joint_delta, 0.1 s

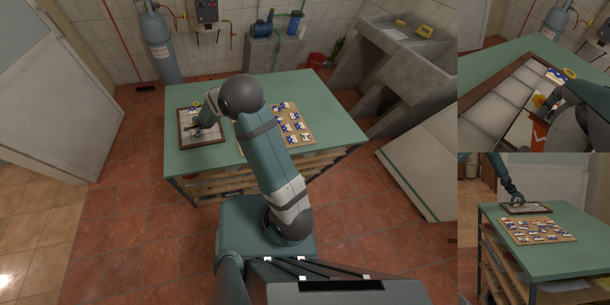R joints -33 43 104 -6 24, 559 356 18, -6 25 -97, 97 25 0, 29, tips 17 17 108, 16 78 108, 6 45 63. Torso joints 608. Base. Camera 7 172 723, 50 -1 -87, -2 -100 0

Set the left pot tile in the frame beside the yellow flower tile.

R505484507509496499t500501500i500500500m500500500 B500500500
